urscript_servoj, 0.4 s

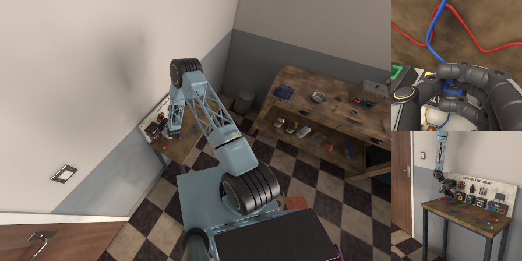R joints -12 74 14 107 12 -37 -134, 696 284 61, 54 22 -81, -63 74 -22, 11, tips 0 -30 180, 30 -18 147, 0 4 171, -30 -18 150. Torso joints 853. Base. Head -13 58. Camera 7 189 1139, 51 -12 -85, -22 -98 0
servoj([-0.2088, 1.2993, 0.2389, 1.8627, 0.2053, -0.6422, -2.3444])
rq_move(237)
set_thumb([0.000, -0.030, 0.180])
set_index([0.030, -0.018, 0.147])
set_middle([0.000, 0.004, 0.171])
set_ring([-0.030, -0.018, 0.150])
set_torso([0.853])
set_base([0.000, 0.000, 0.0000])
set_head([-0.2217, 1.0206])

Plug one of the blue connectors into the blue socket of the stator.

servoj([-0.2149, 1.2996, 0.2376, 1.8540, 0.2098, -0.6345, -2.3449])
rq_move(255)
set_thumb([0.000, -0.014, 0.175])
set_index([0.030, -0.017, 0.147])
set_middle([0.000, -0.012, 0.161])
set_base([0.000, 0.000, 0.0006])
